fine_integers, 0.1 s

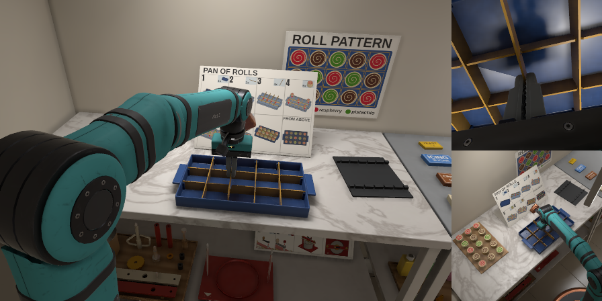R 620 -185 55, 5 -1 -100, 5 100 0, 2. Base. Camera -149 -205 599, 85 4 -52, 6 -100 2
62037,-18471,5488,737,30949,-68,208,0,0,0

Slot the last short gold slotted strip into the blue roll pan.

62025,-18636,4988,818,30939,-28,386,2,-10,0
